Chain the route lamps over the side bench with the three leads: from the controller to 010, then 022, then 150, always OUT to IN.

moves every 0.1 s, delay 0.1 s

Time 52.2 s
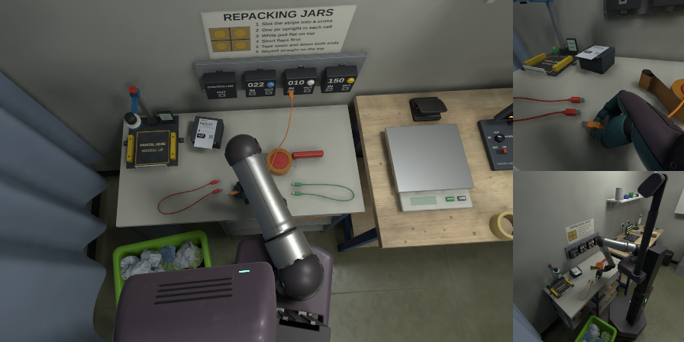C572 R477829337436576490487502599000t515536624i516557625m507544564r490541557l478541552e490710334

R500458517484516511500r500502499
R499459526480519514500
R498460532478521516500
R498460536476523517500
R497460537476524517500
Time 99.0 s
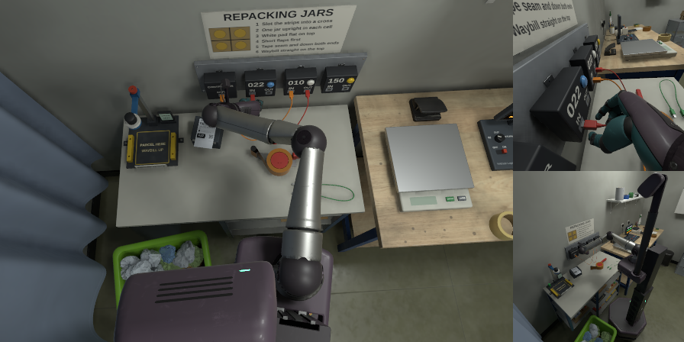C572 R494781415506571570599503489013t514527624i515567626m507543571r490540565l478539559e536714342

R501500494m499500502
Rm499500502
Rm500501502
hold
Rm500501501
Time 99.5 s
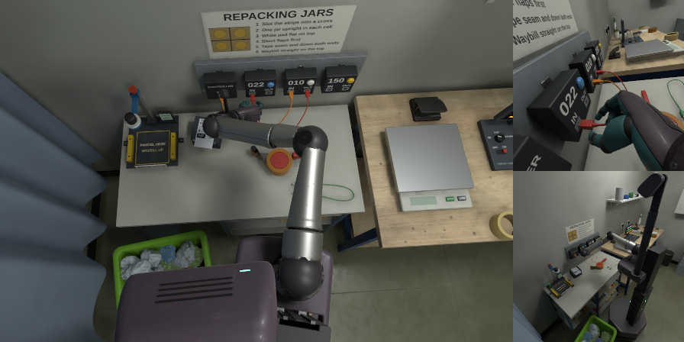C572 R494781413506565576600500492013t514527624i515567626m506543574r490540566l478539559e537714342

hold
Rt501505500i500495500
hold
Rt500505500i500494500
Rt500505500i500494500
Rt500504500i501494500
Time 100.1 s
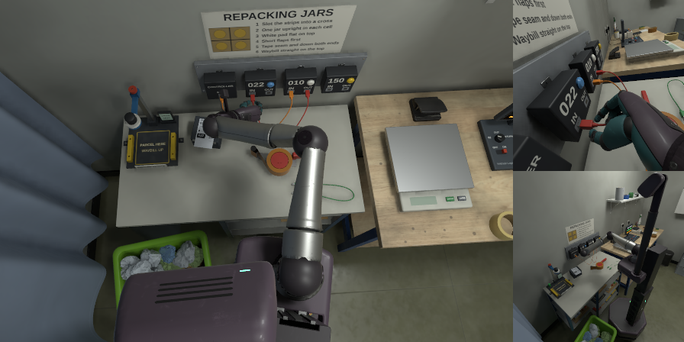C572 R494781413506565576600500492005t515532624i515561626m506544574r490540566l478539559e537714342

Rt500505500i501494500
Rt500505500i501495500
Rt501505498i501493497
Rt502514494i503484493m500500497r500500498l501501498
Rt503523490i504476488r500500497
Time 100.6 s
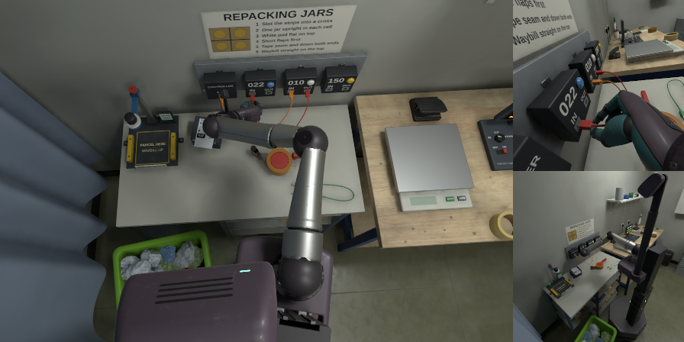C572 R494781413506565576600500492000t515536624i516556626m506544574r490540566l478539559e537714342

Rt504526488i505474487m500500497l501501497
Rt503523491i504477489m500500497r500500497
Rt503525489i504474487m500500497r500500497l500500498
Rt502518493i503481492m500500497l500500498
Rt502512496i502487495m500500497r500500497l500500498
Rt502514495i502485494m500500497l500501498
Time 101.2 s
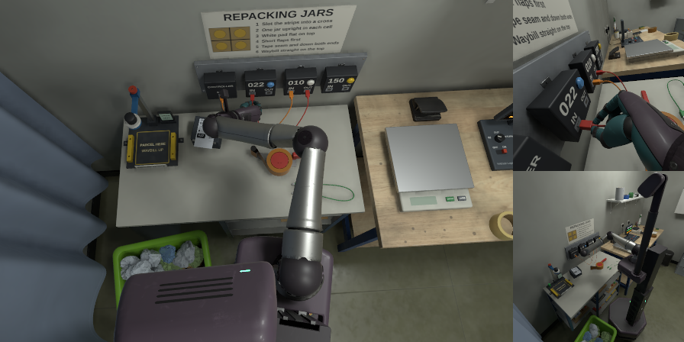C572 R494781413506565576600500492000t514538624i517554625m506544569r490540561l479540555e537714342

Rt502517494i501481492m500500497r500501497l500501498
Rt502513496i502486495m500500497r500501497l500501498
Rt502516494i502483493m500500497l500501498
Rt503520493i504480491m500501498r500501498l500501498
Rt503521492i504478490m500501498
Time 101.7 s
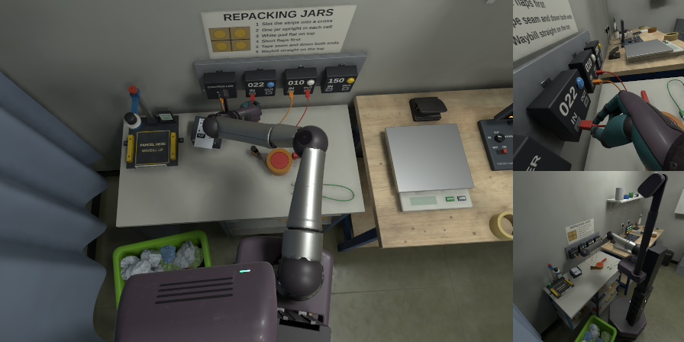C572 R494781413506565576600500492000t514537624i516554625m506544564r490541557l478541552e537714342

Rt503515495i503484494r500501499
R500499502t503518493i504481492r500502499
R498499505t503521492i504478490
R496499508t504524490i505475488
R495499510t505527488i506472486
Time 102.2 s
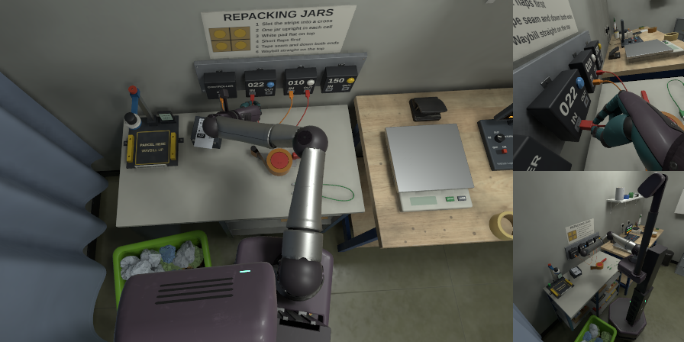C572 R494781413506565576600500492000t514538624i516555626m506545563r490543555l478542551e536715342

R494499512501500500500t505529486i506469483
R494499514
R494499514
R493500514
R493500513
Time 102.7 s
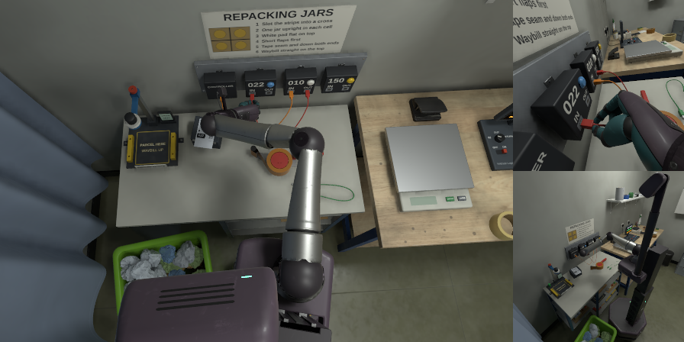C572 R493781414507565576600499491000t513541623i516557626m506545563r490543555l478542551e534715342

R491501510
hold
hold
hold
hold
